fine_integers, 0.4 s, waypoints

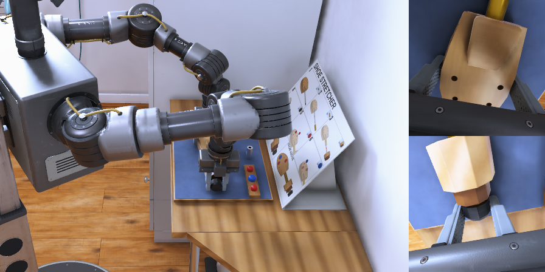R 441 -250 35, 0 2 -100, 85 -53 -1, 35. L 556 -63 31, 1 -1 -100, -86 52 -1, 87. Base. Camera -272 -1082 1057, 49 62 -61, 81 -58 6
44098,-24955,3511,-27332,-15228,-185,3523,55628,-6348,3109,-15417,27275,-167,8745,0,0,0

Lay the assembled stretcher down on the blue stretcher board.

44117,-24969,3492,-27329,-15223,-177,1035,55571,-6406,3204,-15418,27281,-160,7755,-2,0,1
